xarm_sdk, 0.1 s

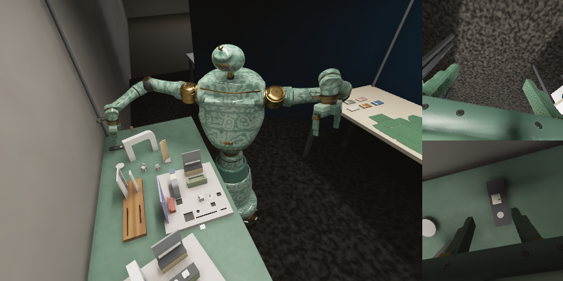R 210 -753 93, 10 -18 -98, -86 -50 0, 62. L 314 453 367, 20 16 -97, -60 80 0, 110. Base. Camera 1137 137 908, -76 -19 -62, -21 98 -5
right.set_servo_cartesian([210.4, -752.6, 93.5, -179.9, -11.8, -59.9])
right.set_gripper_position(481)
left.set_servo_cartesian([313.7, 452.5, 367.3, 179.8, 14.8, -143.2])
left.set_gripper_position(850)
base.move(0.0, 0.0, 0.0)

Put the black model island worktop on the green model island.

right.set_servo_cartesian([204.6, -765.8, 74.7, -179.7, -12.3, -60.5])
left.set_servo_cartesian([313.3, 452.8, 367.0, 179.7, 14.8, -143.2])
